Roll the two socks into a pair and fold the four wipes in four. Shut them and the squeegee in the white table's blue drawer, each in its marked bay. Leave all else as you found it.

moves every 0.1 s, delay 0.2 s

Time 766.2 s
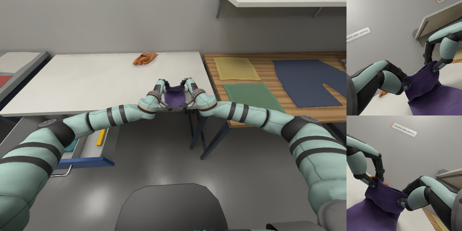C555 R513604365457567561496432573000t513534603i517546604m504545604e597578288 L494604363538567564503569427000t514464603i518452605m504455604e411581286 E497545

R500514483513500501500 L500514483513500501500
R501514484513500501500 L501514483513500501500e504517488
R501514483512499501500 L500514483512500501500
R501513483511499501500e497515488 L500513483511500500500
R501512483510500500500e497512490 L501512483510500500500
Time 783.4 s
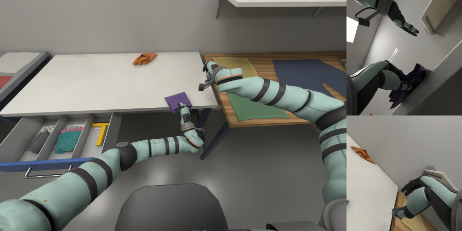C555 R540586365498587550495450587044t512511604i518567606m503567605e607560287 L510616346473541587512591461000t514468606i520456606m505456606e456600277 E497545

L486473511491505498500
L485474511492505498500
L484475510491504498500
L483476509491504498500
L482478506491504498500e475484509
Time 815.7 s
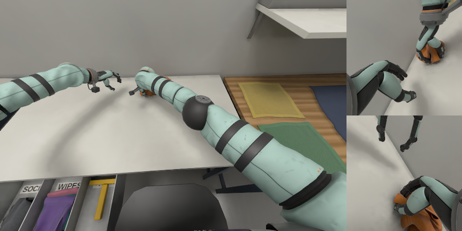C555 R457619371496600507453492588029t513520604i518560605m503562605e518562293 L426603370512597523453526415040t512487605i517434605m504434605e383552273 E497545

Rt501508498i500494499m500496499
Rm500496500
Rt500503500i499497500
Rt500503500i499497500m500497500
Rt500503499i500497499m500497499
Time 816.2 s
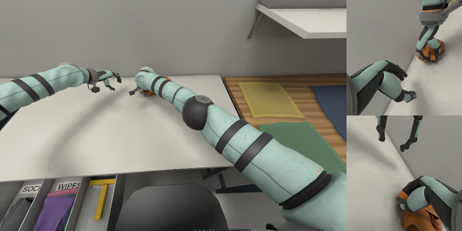C555 R457619371496600507453492588006t514534601i518550603m503555604e518562293 L426603370512597523453526415040t512487605i517435605m504434605e383552273 E497545

Rt500504499i500497499m500497499
Ri500496499m500497500
R502498497
Rt500504499
Ri500496499m500498500
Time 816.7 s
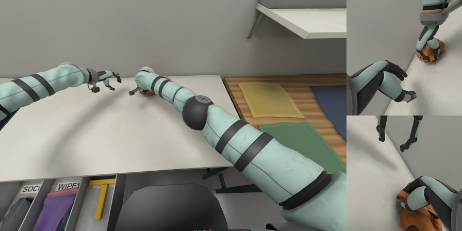C555 R457619372496600507453492588001t514536602i517548604m503551604e518562293 L426603370512597523453526415040t512487605i517435605m504434605e382552273 E497545

Ri500495499
R503498496t500505498
Rt500506498i500494498m500498499
hold
hold
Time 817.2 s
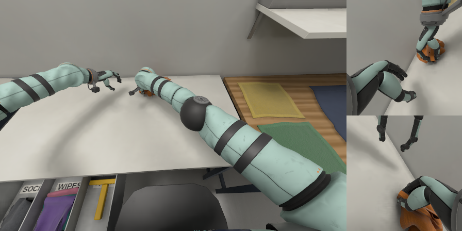C555 R457619371496600507453492588000t514536602i518547604m503550604e517562292 L426603370512597523453526415040t512487605i517435605m504434605e383552274 E497545

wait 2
R503492497501501500500
R504490495
R507489492502501501500
R508487491502502502500
R508486492502503502500e522498510
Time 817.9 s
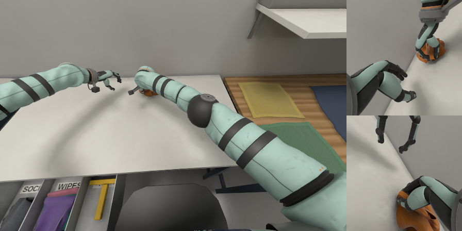C555 R457617371496600508454491588000t514536602i518547604m503549604e522563295 L426603370512597523453526415040t512487605i517435605m504434605e383552274 E497545

R506486492502503502500e517496508
R507488491502502501500e515498506
R508489492502502501500e514499505
R509489493502503502500
R509490492501504503500
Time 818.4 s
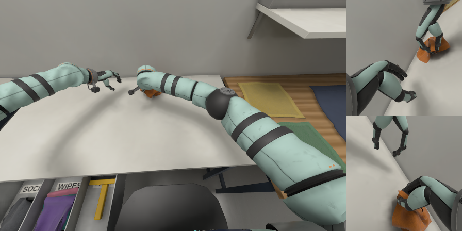C555 R461611367494599513459485590000t514536602i518547604m503549604e536563301 L426603370512597523453526415040t512487605i517435605m504434605e382552273 E497545

R510490492501503502500
R511491492501503502500
R511491492501503502500
R511491492502503502500
R512492492502504502500
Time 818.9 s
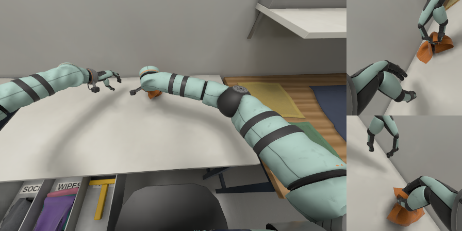C555 R466606364491598517466481592000t514536602i518547604m503549604e545563304 L426603370512597523453526415040t512487605i517435605m504434605e382552273 E497545

R513493491501504502500
R514493491501503502500
R514494492501503502500
R511495493501502502500
R508496495501502501500
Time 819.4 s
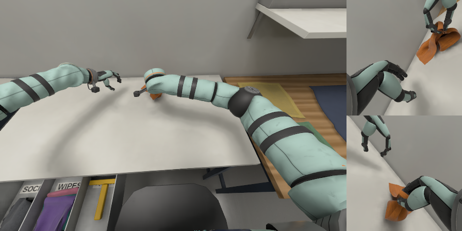C555 R472603360488597520473477593000t514536602i518547604m503549604e554564304 L426603370512597523453526415040t512487605i517435605m504434605e382552273 E497545

R505498497
hold
hold
hold
hold
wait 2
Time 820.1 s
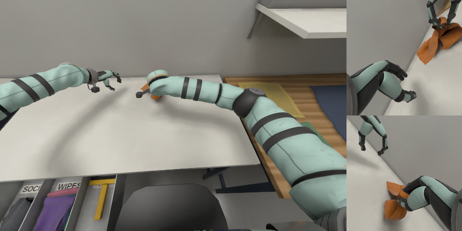C555 R474602358487597522475476594000t514536602i518547604m503549604e558565304 L426603370512597523453526415040t512487605i517435605m504434605e382552273 E497545

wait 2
R504498496500501501500 L505498499
R508498494501502502500 L508499498499499500500i500499500
R513499493501502502500 L512500498
R516500491501503503500e515503499 L514500499499499501500t500501500m500499500
R517500490501504503500 L515500499499498501500
R516499491501504503500 L515500498499498501500i500499500
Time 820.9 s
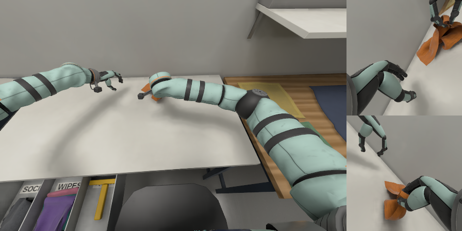C555 R477602357486596523478475594000t514536602i518547604m503549604e561567304 L429604369512597522454525415040t512487605i517434605m504434605e383551274 E497545

R516500491502504503500 L514500498499498501500
R516500491502504503500 L514500499499498501500t500501500m500499500
R516500491501504503500 L515500499499498501500
R515499491501503502500 L515500498499498500500
R513500492501503502500 L512500498
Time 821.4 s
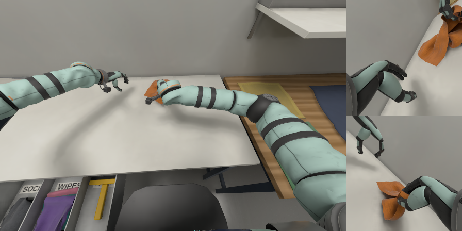C555 R486603352482595527487471595000t514536602i518547604m503549604e570570302 L436605369510597520457522413042t512488605i517433605m504433605e386551278 E497545

R509499494 L508500498499499500500
R505499497
hold
L501498499
hold
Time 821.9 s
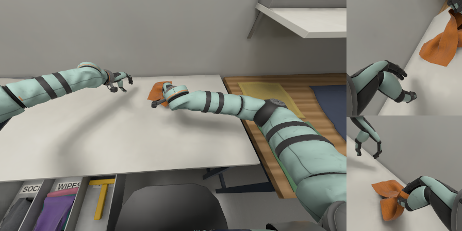C555 R491603349480594529491469595000t514536602i518547604m503549604e576572300 L441605369509598519459521411043t512488605i517433605m504432605e388551280 E497545

L502498499
R501498499500500501500 L505499498500500501500
L510499497499499501500
R501499499500499502500 L515500497499498501500
R501499499500498502500 L518501497498498501500
R502498499500498502500 L520501497498498501500e512500510
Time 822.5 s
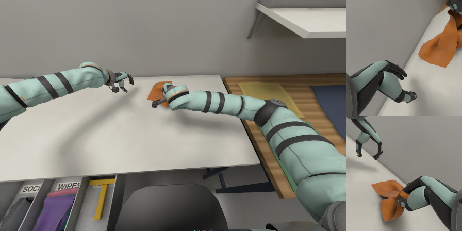C555 R491603349480594529492469595000t514536602i518547604m503549604e576572300 L443606369508598518459520411043t512488605i517433605m504432605e389551280 E497545

R502498499500499503500 L520502497498498501500
R502499499500499503500 L519502498498498501500
R501499499500498502500 L518503498498498501500
R501498499500498502500 L518503498498498501500
R501498499499499503500 L518504499498498501500
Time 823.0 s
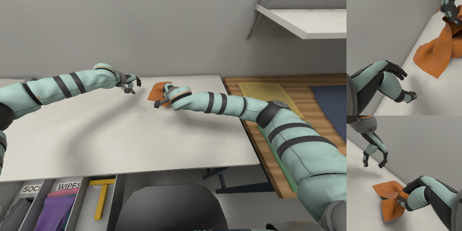C555 R491604349474593528490469595000t514536602i518547604m503549604e578573299 L452608368506599514463516409043t512488605i517433605m504432605e394553285 E497545

R501498499499499503500 L518504499498499501500
R502498499500498502500 L518504499498499501500
R502499499500497503500 L518505500498498501500
R502499499500497505500 L518505500498498501500
R502499499499497506500 L518506500
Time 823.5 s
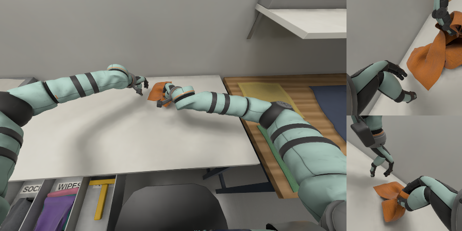C555 R491603349470592526489469594000t514536602i518547604m503549604e581573298 L462611368504599510465511407043t512488605i517433605m504432605e401555290 E497545

R502499499499496506500 L517507501499499500500
R501498499500497504500 L512510500498499500500
R501498499500498502500e503497501 L505512499
R500499499 L501511499
L500508499
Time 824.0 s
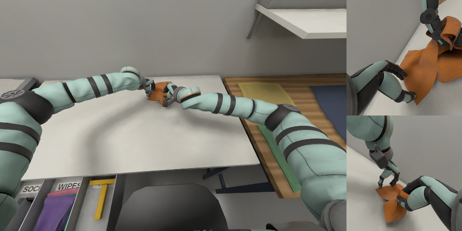C555 R492603349460589523486469594000t514536602i518547604m503549604e585574296 L471616368503600507468507406043t512488605i517433605m504432605e408558293 E497545

R500498499500500501500 L500503498
L500503498
R500499500 Lt501501500
hold
hold
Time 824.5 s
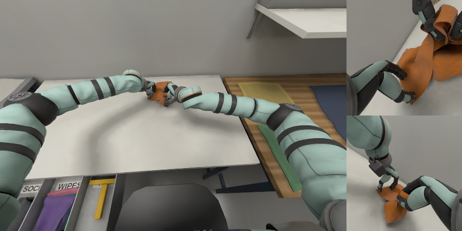C555 R492603349458588523485469594000t514536602i518547604m503549604e585573297 L471619369502600506468507406042t511488604i517433605m504432605e409560294 E497545

Lt502501501
Lt503501501
R499499500
Lt503502501
hold
Lt503502500
hold
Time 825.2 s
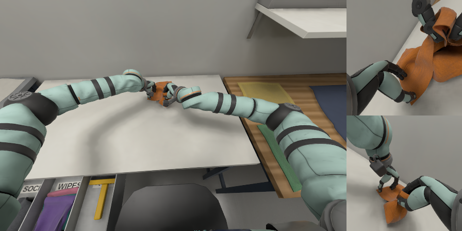C555 R491603350458588523485469594000t514536602i518547604m503549604e585573297 L471619369502600506467506406043t512488605i517433605m504432605e410560294 E497545

Lt502498500i500502500m500501500
Lt501493500i500505500m500502500
Lt502489499i500507499m500504499
Lt502484497i500509498m500505499
Lt502485497i500509498m500506499
Lt500506501i500497501m500501501
Lt499513503m500499501
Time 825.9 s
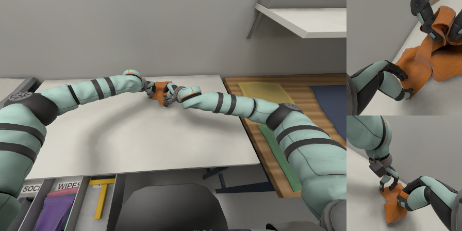C555 R491603350458588523485469594000t514536602i518547604m503549604e585573297 L471619368502600506467506406024t513476603i517442604m504437604e410560294 E497545

Lt499517503
Lt499512502i501500500m500502500
Lt500510502i500501500m500502500
L499503499t500501501i500503500m500502500
Lt501499500i500501500
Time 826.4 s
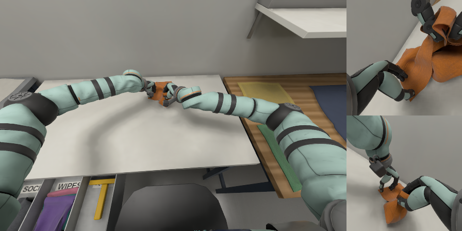C555 R491603350458588523485469594000t514536602i518547604m503549604e585573297 L471619369503600506468507406032t512482604i518438605m504438605e409560294 E497545

Lt501492498i500504499m500502499
Lt501487497i500507498m500504499
Lt501485497i500509498m500505499
hold
Lt501493498i500505499m500503499
Lt500499500i500502500m500502500
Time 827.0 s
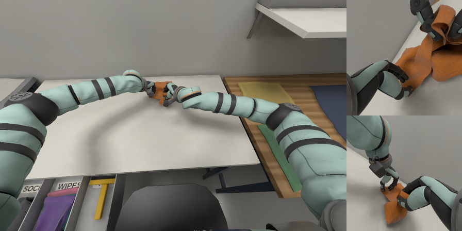C555 R491603350458588523485469594000t514536602i518547604m503549604e585573297 L471619369502600506468507406014t513471602i518446604m504443604e410560294 E497545

Lt500503502i500500501
Lt500505502i500499501m500499501
Lt500503502i500500501m500500501
Lt500503501
Lt500502501i500501500m500502500
Lt500497499i500505498m500503499
R500498499 Lt501493498i499507498m500504499
hold
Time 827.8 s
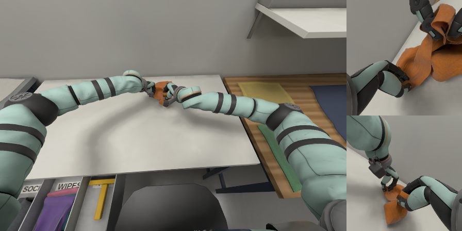C555 R491603349458588523485469594000t514536602i518547604m503549604e585573297 L471620369503600507468507406007t513468602i518449605m504447604e409560294 E497545

Lm500502500
Lt500495499i500504499m500502500
Li500505499m500502500
Lt501494498
Lt501494498i500506498m500503500
Lt501493498
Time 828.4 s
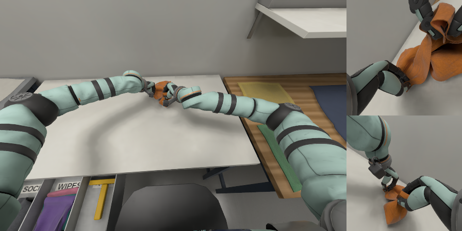C555 R491603349458588523485469594000t514536602i518547604m503549604e585573297 L471620368503600507468507406000t513464602i517452604m504451604e409560294 E497545

Li500507498
Lm500503499
Lt501492497
Li499508497
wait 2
R503497499 L498493496502498499500i500508497
R507494500501501499500 L497485492504496496500t501492497e488494495
R510490499 L497475489506495494500
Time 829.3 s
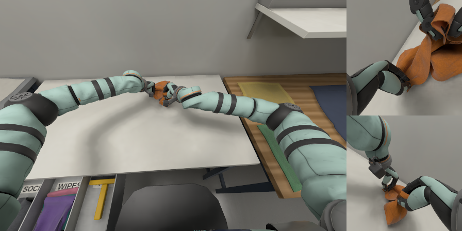C555 R492603349458588523485469594000t514536602i518547604m503549604e585573297 L471619368503600507468507406000t513464602i517452605m504452604e409560294 E497545

R511487498501501499500 L497469486507494493500
R512485499501502499500 L498468485506493493500
R512483499501502499500 L499469485505494495500
R512481500502502499500 L501469485504495496500m500503499
R512479500501502499500 L502469484504495497500
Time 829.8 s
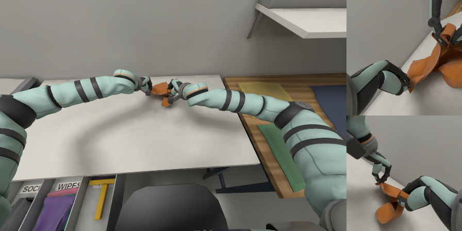C555 R498597350460588525487467594000t514536602i518547604m503549604e589570296 L470605362513597519480521404000t514464602i518452605m504453604e400557289 E497545

R512477500501502499500e508483501 L502469484504495497500
R512475499501502499500 L502469484504495497500
R511474499501502499500 L502468485503495497500
R511473499501502499500 L503468486503495497500e498485499
R511472500501502499500 L503468488503496498500
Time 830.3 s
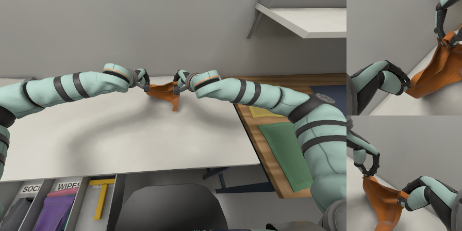C555 R504585350463588529490466593000t514536602i518547604m503549604e594562296 L471588354516595528491530405000t514464602i518453605m503453604e395552286 E497545

R510472499501502499500 L503468491503496498500
R510472499501502499500 L504468493503496499500
R510470500 L506467495502497500500
R510470499501501500500 L507467495501498500500
R509469499501502500500 L508467495501498500500t501491497
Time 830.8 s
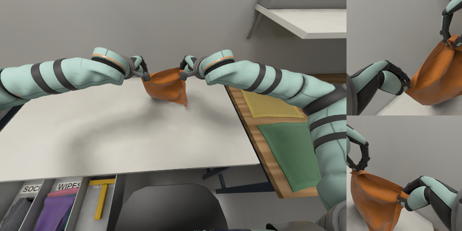C555 R510571350466588531493464593000t514536602i518547604m503549604e598553295 L472571350517592535500535406000t514464602i518453605m503453604e394544286 E497545

R509467499501502499500 L509466496501498500500
R508468499 L509467497501497500500
R506474499 L508474498501498500500i499509497
R504481499501501500500 L506482499501499500500m500503499
R502490499 L503490499
